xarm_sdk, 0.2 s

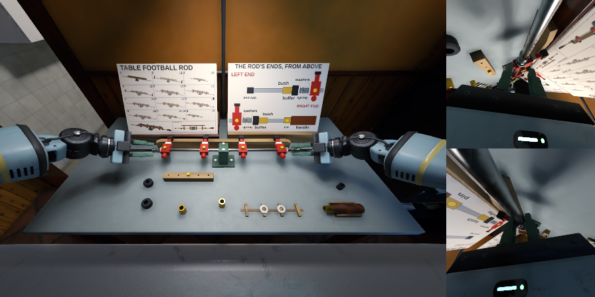R 536 -301 975, 43 70 -57, -80 0 -60, 20. L 514 287 1004, 42 -71 -56, 81 1 59, 32. Base. Head 0 46. Camera 112 0 1430, 69 0 -72, 0 -100 0
right.set_servo_cartesian([536.2, -301.4, 975.3, -133.4, 34.0, -59.8])
right.set_gripper_position(154)
left.set_servo_cartesian([513.9, 286.9, 1004.0, 133.7, 35.4, 59.2])
left.set_gripper_position(247)
base.move(0.0, 0.0, 0.0)
head.move(-0.1, 46.2)

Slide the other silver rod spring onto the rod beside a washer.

right.set_servo_cartesian([536.2, -285.4, 975.3, -133.3, 34.0, -59.8])
right.set_gripper_position(6)
left.set_servo_cartesian([513.8, 286.8, 1003.8, 133.7, 35.4, 59.2])
base.move(0.1, 0.0, 0.0)
